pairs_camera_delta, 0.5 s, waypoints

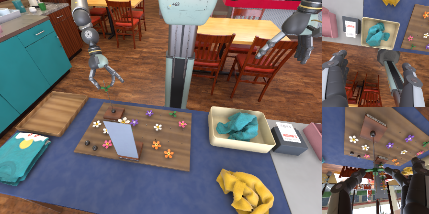R -283 -113 769, 21 95 23, 94 -26 23, 44, tips 0 -32 145, 23 87 140, 0 29 146, -23 87 141. L 450 -192 570, 0 69 72, -99 -8 7, 126, tips 0 76 145, 23 -74 147, 0 -74 147, -23 -74 147. Base. Camera 718, 0 -69 -72

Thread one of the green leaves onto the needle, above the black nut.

R: position x=-1 y=+71 z=+75 rotation rx=-0.1 ry=+0.0 rz=+0.0 grip=-14 thumb thumb_x=+0 thumb_y=+5 thumb_z=-1 index index_x=+0 index_y=+1 index_z=+0 middle middle_x=+0 middle_y=-7 middle_z=-2 ring ring_x=+0 ring_y=+1 ring_z=+0 | L: position x=+0 y=+0 z=+0 | base forward=+0 left=+0 turn_left=+0.0
